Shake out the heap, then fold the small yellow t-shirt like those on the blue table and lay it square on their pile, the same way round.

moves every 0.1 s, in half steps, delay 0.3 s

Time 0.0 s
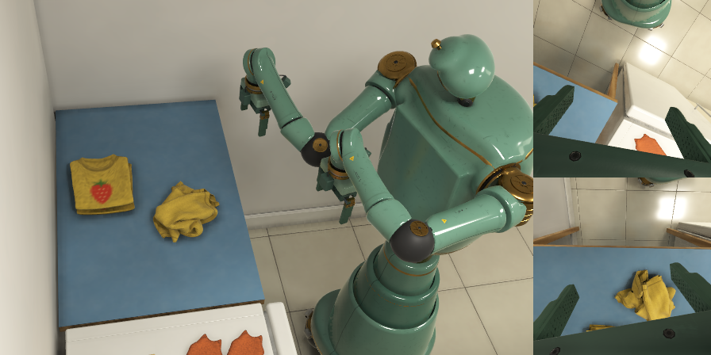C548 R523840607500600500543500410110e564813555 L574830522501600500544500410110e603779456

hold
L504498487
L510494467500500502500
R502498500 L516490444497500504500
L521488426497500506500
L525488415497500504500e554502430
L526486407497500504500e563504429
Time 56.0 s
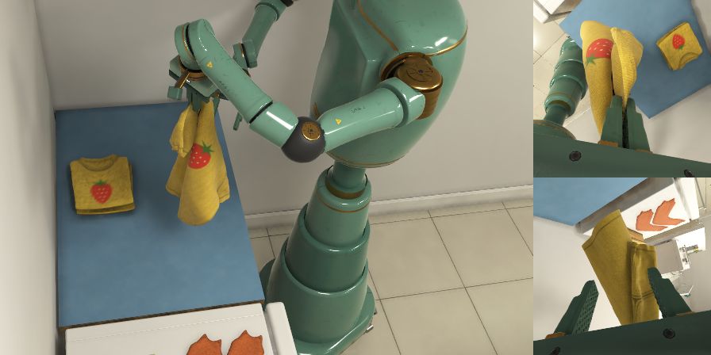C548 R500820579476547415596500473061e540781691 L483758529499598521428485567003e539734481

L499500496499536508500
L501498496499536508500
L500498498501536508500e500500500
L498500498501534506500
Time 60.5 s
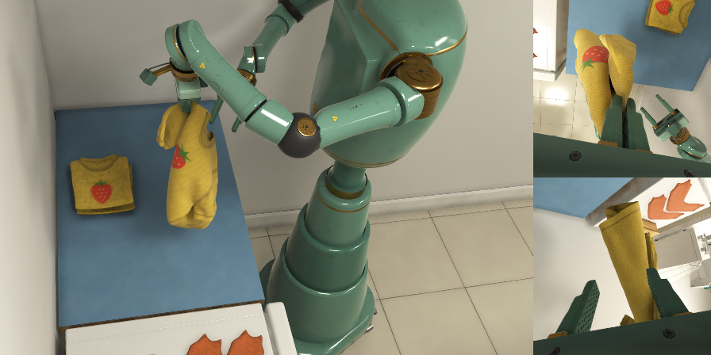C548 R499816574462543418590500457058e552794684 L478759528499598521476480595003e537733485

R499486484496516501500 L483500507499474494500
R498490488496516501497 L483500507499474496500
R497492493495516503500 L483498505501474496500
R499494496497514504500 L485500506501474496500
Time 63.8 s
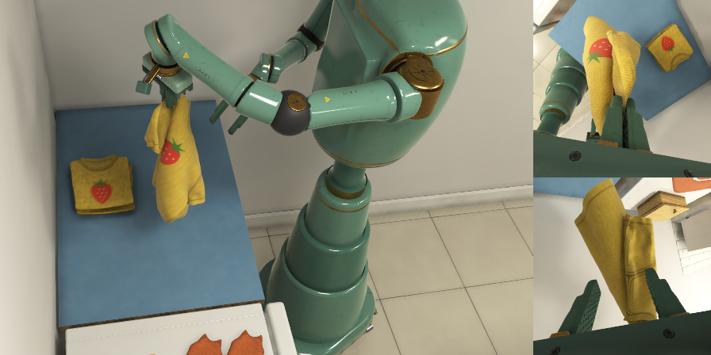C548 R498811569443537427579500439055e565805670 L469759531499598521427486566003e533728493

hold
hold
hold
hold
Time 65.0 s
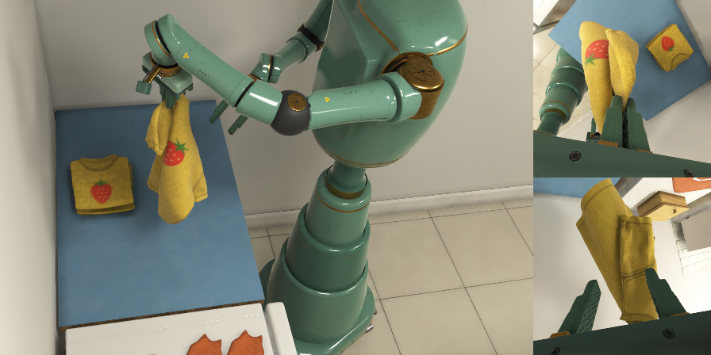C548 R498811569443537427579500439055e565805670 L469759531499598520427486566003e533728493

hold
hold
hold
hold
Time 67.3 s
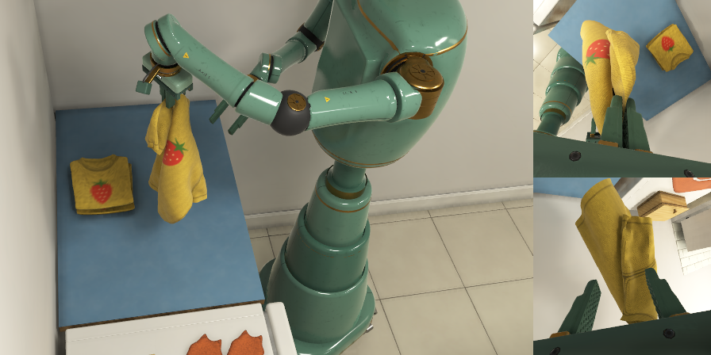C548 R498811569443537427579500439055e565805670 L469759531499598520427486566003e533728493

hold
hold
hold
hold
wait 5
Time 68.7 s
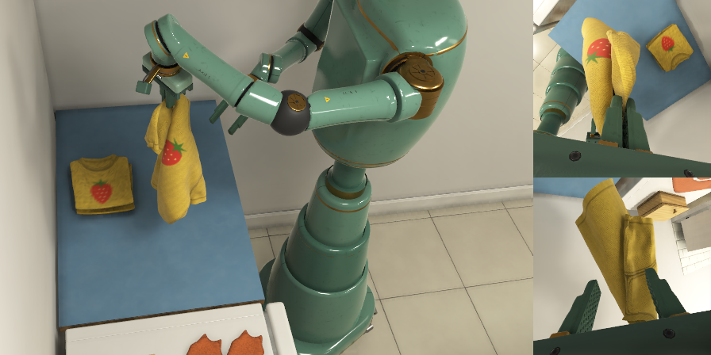C548 R498811569443537427579500439055e565805670 L469759531499598520427486566003e533728493

R470490487495478503500
R466488486496478501500
R464488484496478501500
R463488482496476501500
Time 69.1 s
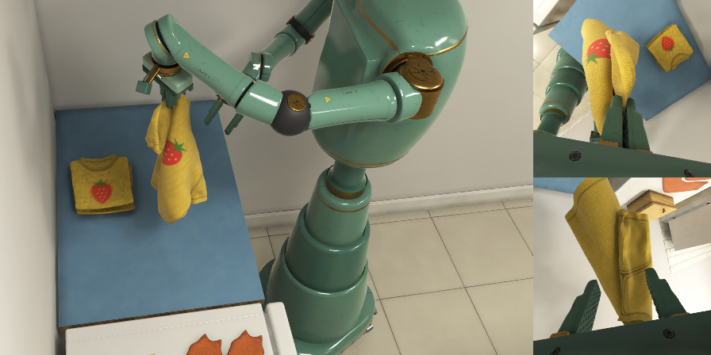C548 R494810566453534419587499450055e552799674 L469759531499598520427486566003e533728493

R463488482493476503500
R464486484493478503500
R467488482496478501500
R477490482496482499500
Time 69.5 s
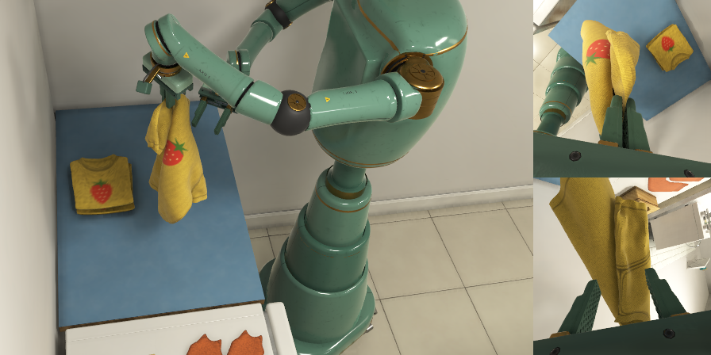C548 R486807562467530411594499465055e534787676 L469759531499598520427486566003e533728493

R474496498500490502500
R477498504500492502500e435384465
R481496503500490502500
R486494498500484502500
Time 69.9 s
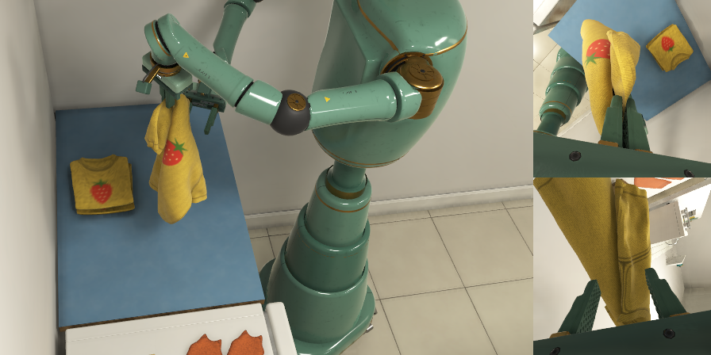C548 R480805559478527406597499476055e513762673 L468759531499598520427486566003e533728493

R491496494498480502500
R495496495498486502500
hold
R504500501
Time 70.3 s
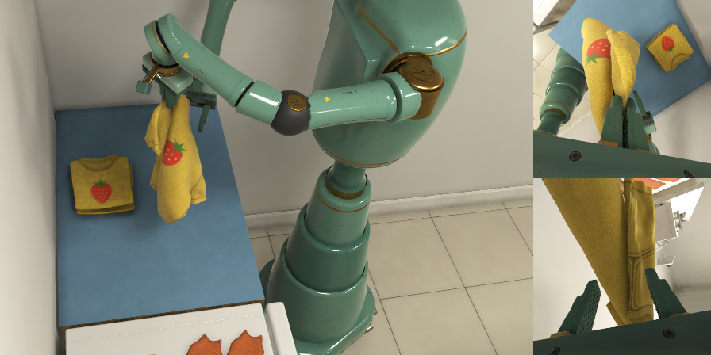C548 R476804559487525404599500487055e505746664 L469759531499598520427486566003e533728493

hold
hold
hold
hold
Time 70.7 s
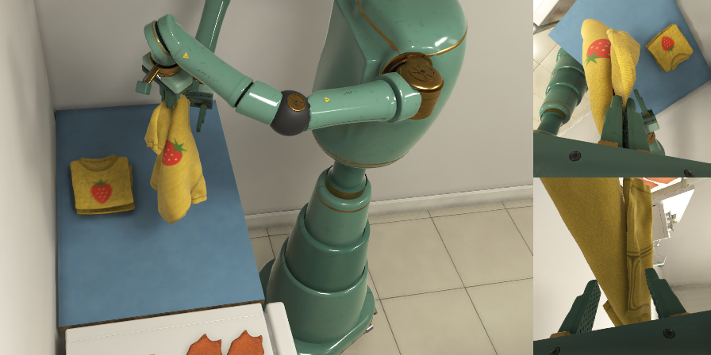C548 R476804558489524404599500489055e505745663 L469759531499598520427486566003e533728493

hold
hold
hold
hold
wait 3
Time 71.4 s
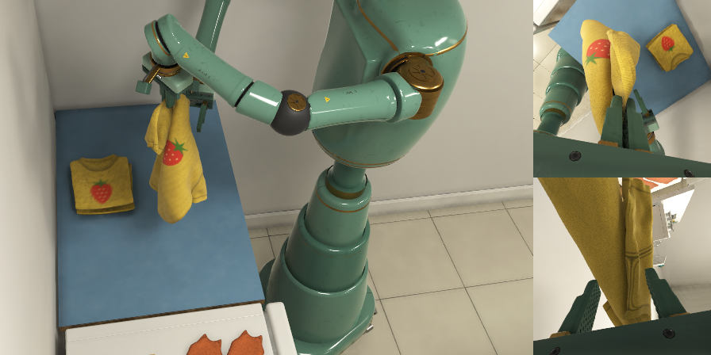C548 R476804558489524404599500489055e505746663 L469759531499598521427486566003e533728493

hold
R501502496496490499497
R500504490494480499500e490498462
R499506484494476501496e493508458
R501510482494476501492e497518459
R501510482492476499500e499528455
R503510482492476499497e502534454
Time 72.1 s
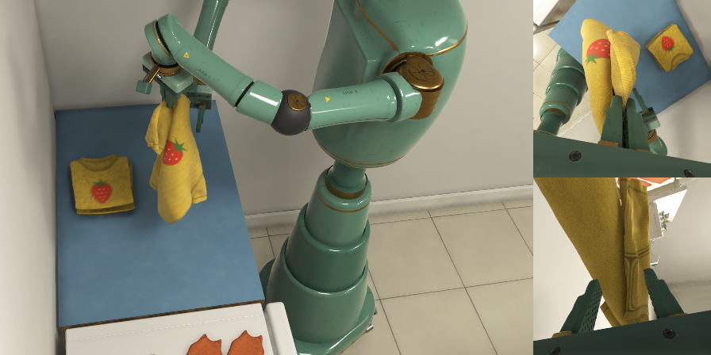C548 R476805557498522402600500498048e503746657 L469759531499598520427486566003e533728493

R503508480492476501500e504538450
R506508479494478501500e506538450
R508506477496486499500
R509504473
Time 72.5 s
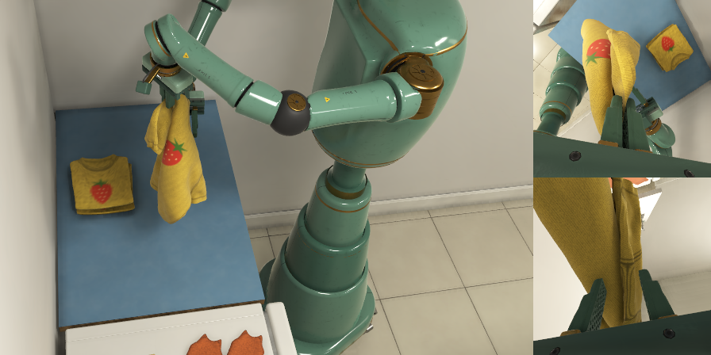C548 R476807553516517403599500516041e504752647 L469759531499598520427486566003e533728493

R509504469
R510504465
R510504467
R510502467
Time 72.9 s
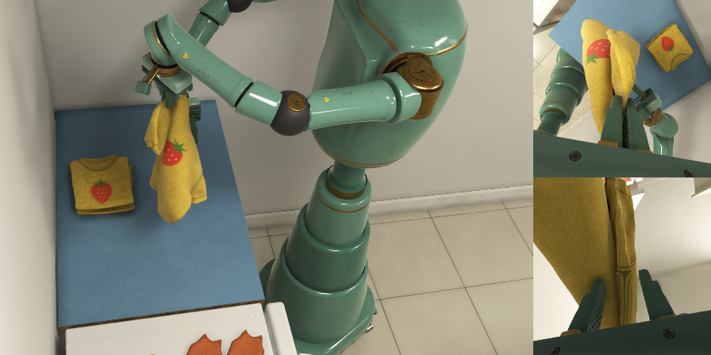C548 R477809548524514404597500525041e505757639 L468759531499598520427486566003e533728493

R508502475
R505502481
R504500490
hold
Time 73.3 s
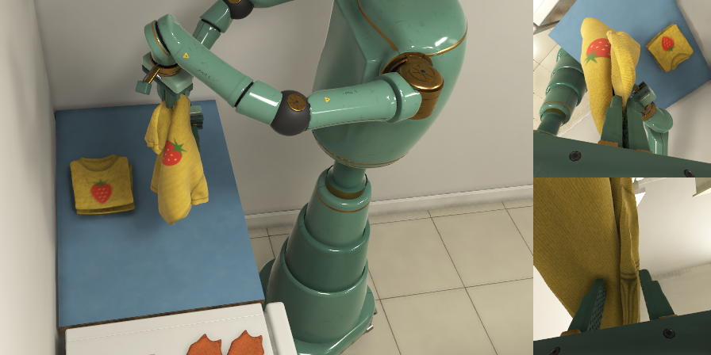C548 R479810541524514404597500525041e506758635 L468759531499598520427486566003e533728493

hold
hold
hold
hold
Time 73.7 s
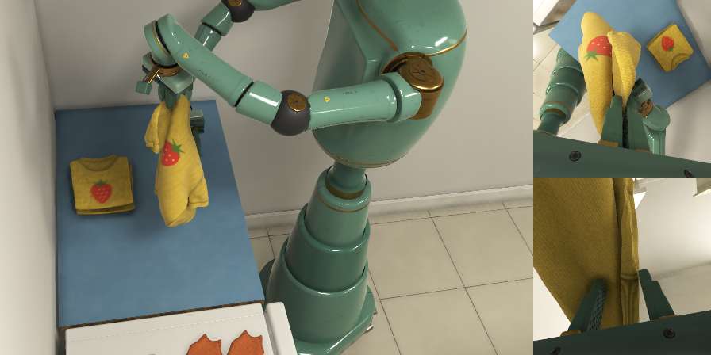C548 R480810539524514404597500524041e506759634 L469759531499598521427486566003e533728493

hold
hold
hold
hold
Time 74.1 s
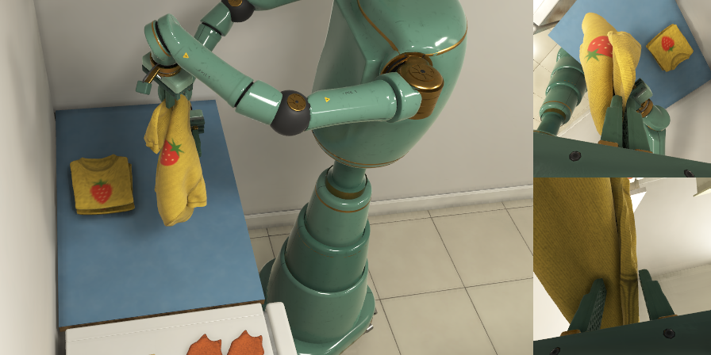C548 R480810539524514404597500524041e506759634 L469759531499598521427486566003e533728493

hold
hold
hold
hold
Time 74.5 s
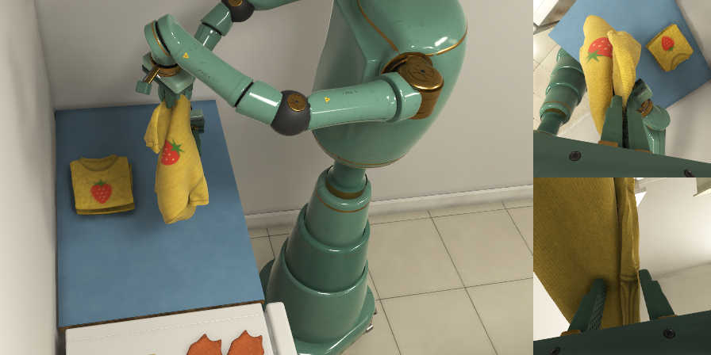C548 R480810539524514404597500524041e506759634 L469759531499598520427486566003e533728493

hold
hold
hold
hold
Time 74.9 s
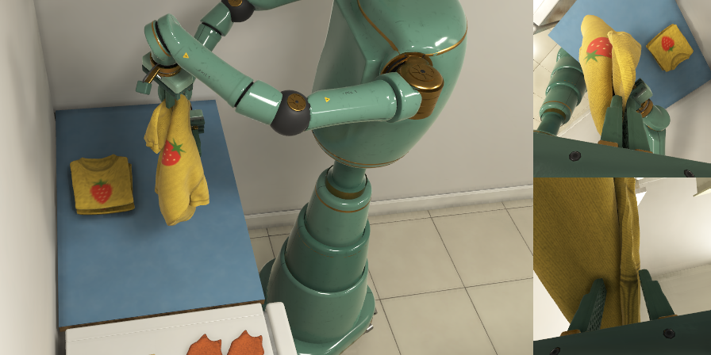C548 R480810539524514404597500524041e506759634 L469759531499598521427486566003e533728493

hold
hold
hold
hold
hold
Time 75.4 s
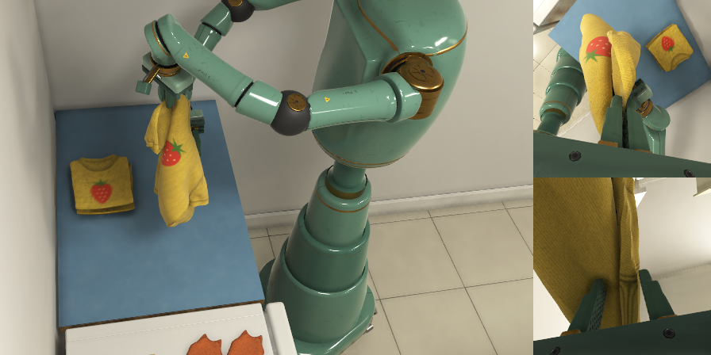C548 R480810539524514404597500524041e506759634 L469759531499598521427486566003e533728493

hold
hold
hold
hold
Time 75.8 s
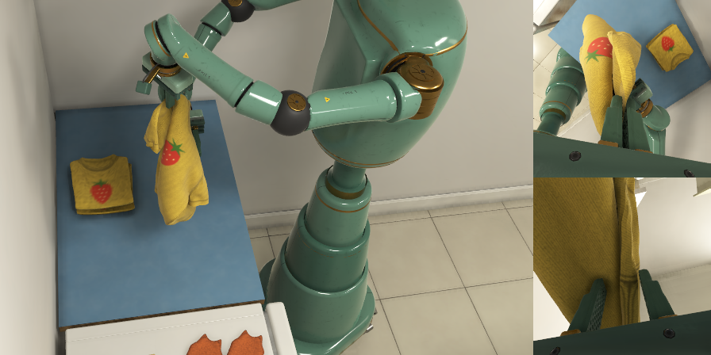C548 R480810539524514404597500524041e506759634 L469759531499598521427486566003e533728493

R504498501500496500494
R508498501500492500500
R510498500500490500497
R509496497500490500494
R511496498500490500500
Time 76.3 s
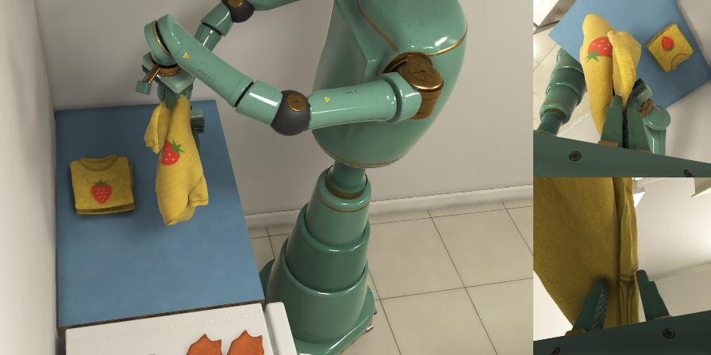C548 R480810539527514405596500527035e506759633 L469759531499598520427486566003e533728493

R511498498498490500497
R508498499498490500500
R508498499500492500500
hold
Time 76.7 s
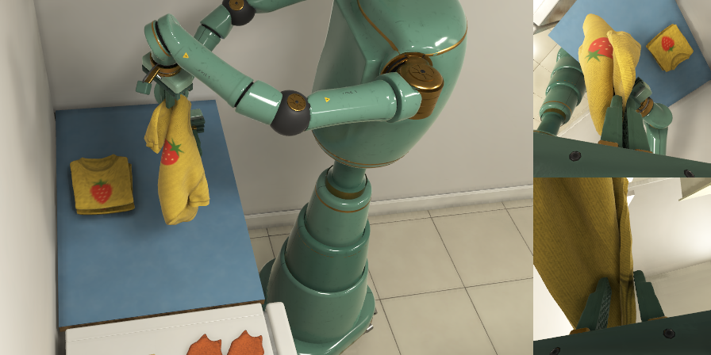C548 R482809539534514407594500534026e507759629 L469759531499598520427486566003e533728493

R502498500500498500500
hold
hold
hold
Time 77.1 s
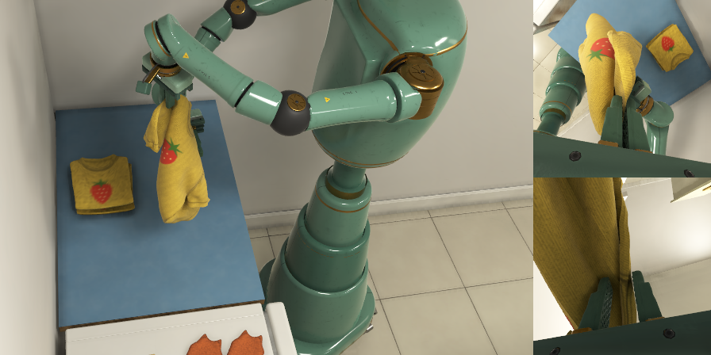C548 R483809539537514408593500537026e507760627 L469759531499598521427486566003e533728493

hold
hold
hold
hold
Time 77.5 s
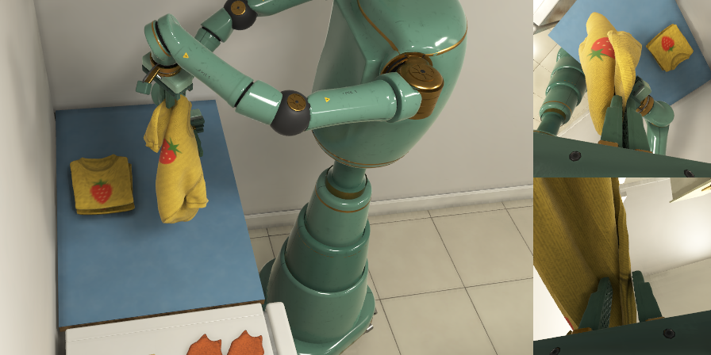C548 R483809539537514408593500538026e508760627 L469759531499598521427486566003e533728493

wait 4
R499496508
R495494517
R491492527
R491492531
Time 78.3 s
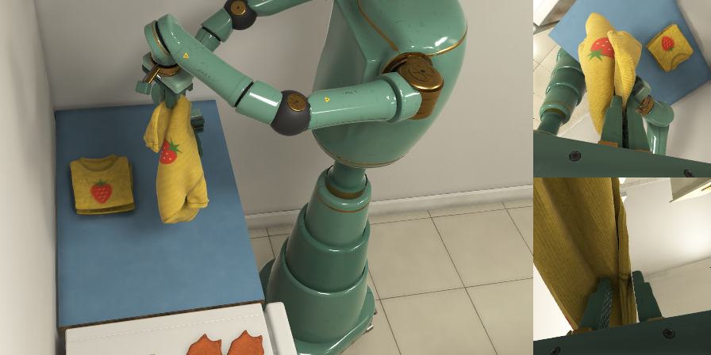C548 R483809539537514408593500538026e507760628 L469759531499598521427486566003e533728493

R488490533
R488488533
R489486529
R488484524500500500503
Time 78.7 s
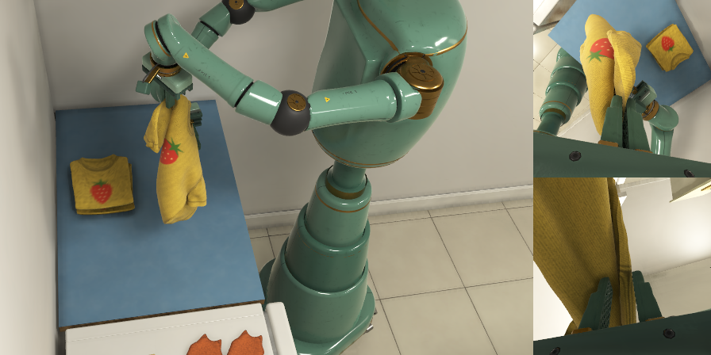C548 R480807545537514408593500537026e506758632 L469759531499598521427486566003e533728493

R486480520500502500500
R483474515500506500500
R482468511500508500500
R480466509500508502500
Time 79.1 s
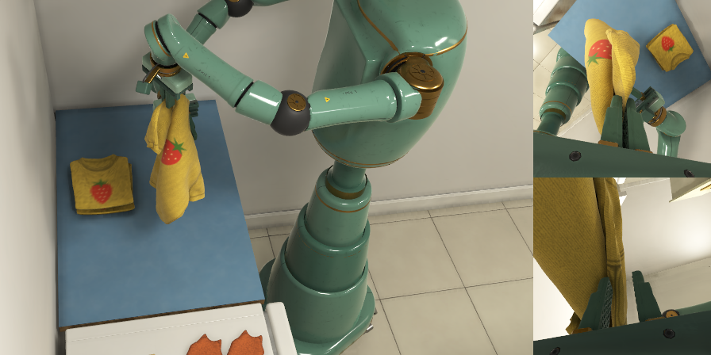C548 R478804550537514408593500537029e504755637 L469759531499598521427486566003e533728493

R483470507500508502500
R487476506500508500500
R493486503
hold
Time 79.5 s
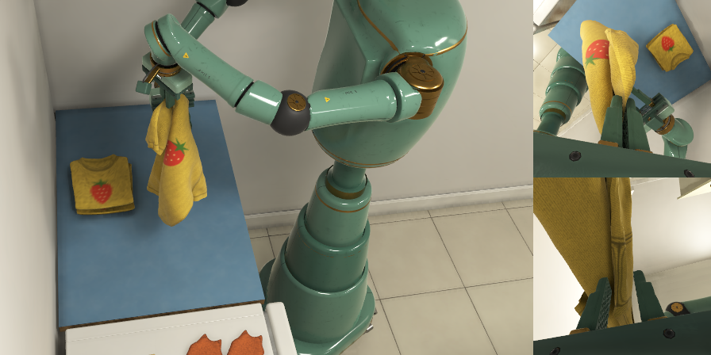C548 R473798552531514406595500531029e503750642 L469759531499598521427486566003e533728493

hold
hold
hold
hold
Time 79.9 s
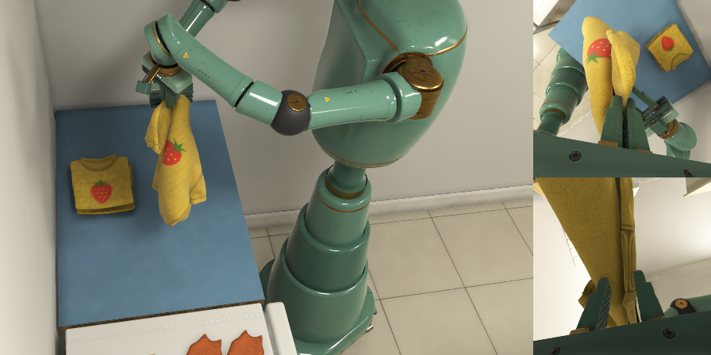C548 R472796553529514405596500529029e503748643 L469759531499598520427486566003e533728493

hold
hold
hold
hold
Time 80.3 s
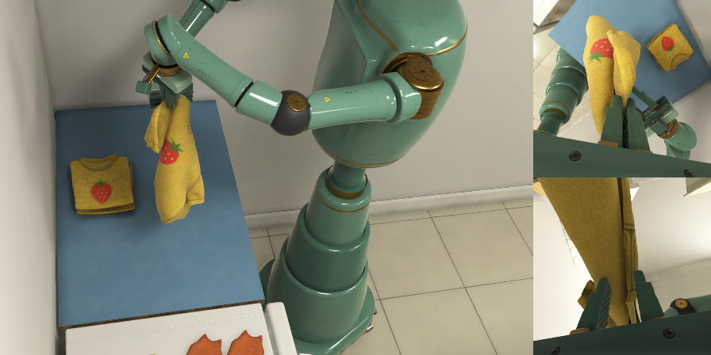C548 R472796553529514405596500529029e503748643 L469759531499598520427486566003e533728493

hold
hold
hold
hold
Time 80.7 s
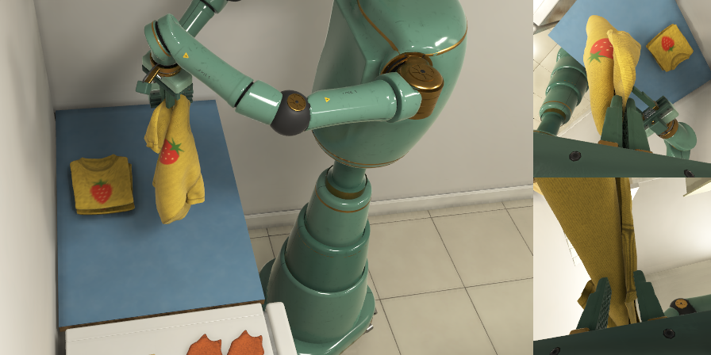C548 R472796553529514405596500529029e503749643 L469759531499598521427486566003e533728493

hold
hold
hold
hold
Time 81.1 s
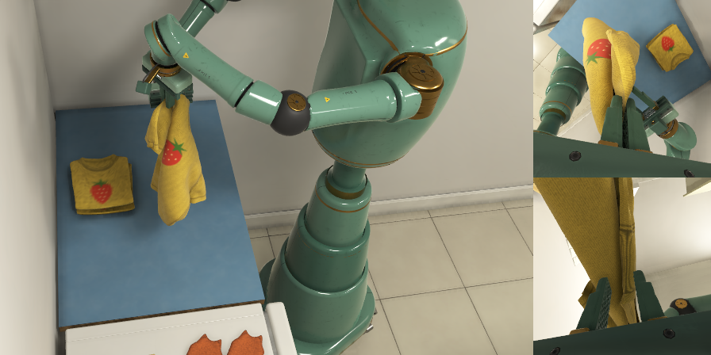C548 R472796553529514405596500529029e503749643 L469759531499598521427486566003e533728493

hold
hold
hold
hold
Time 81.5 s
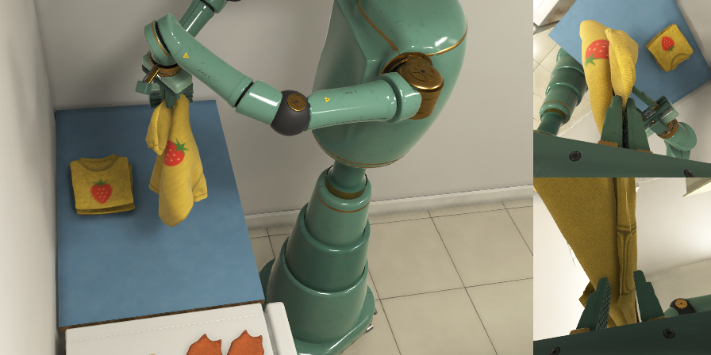C548 R472796553529514405596500529029e503748643 L469759531499598521427486566003e533728493

hold
hold
hold
hold
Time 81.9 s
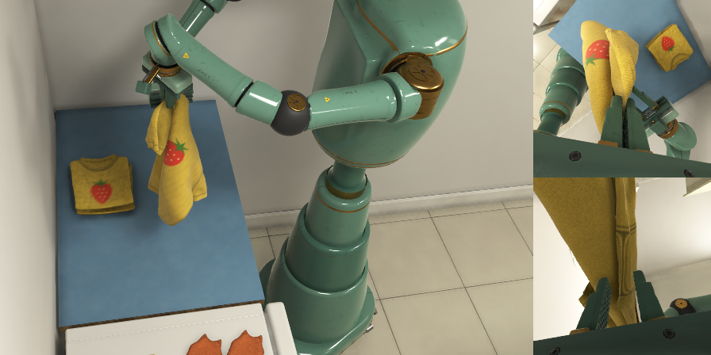C548 R472796553529514405596500529029e503748643 L469759531499598520427486566003e533728493

hold
hold
hold
hold
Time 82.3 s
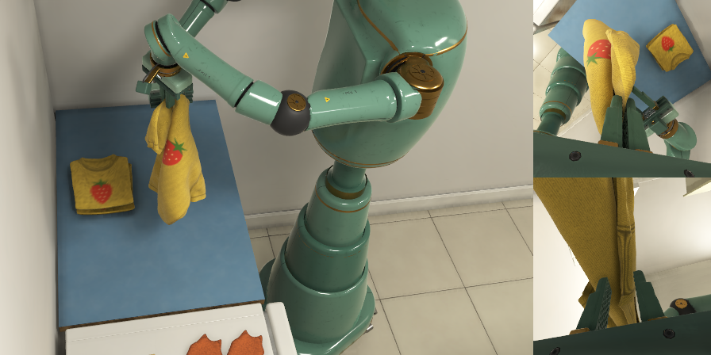C548 R472796553529514405596500529029e503748643 L469759531499598521427486566003e533728493

hold
hold
hold
hold
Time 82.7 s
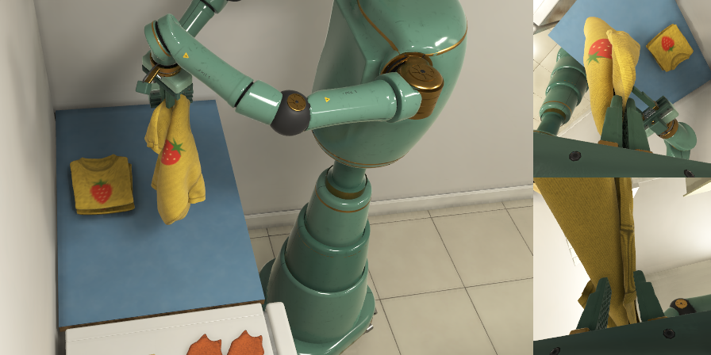C548 R472796553529514405596500529029e503748643 L469759531499598521427486566003e533728493

hold
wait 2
R509498497500498500500
R515498492500494500500
R518498487500492500500
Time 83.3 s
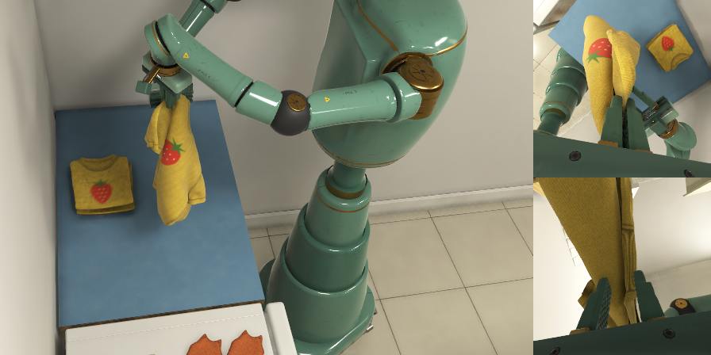C548 R472796553529514405596500529029e503748643 L469759531499598521427486566003e533728493

R519498485500494500500
R517500481500496500500
R514500476
R513502472
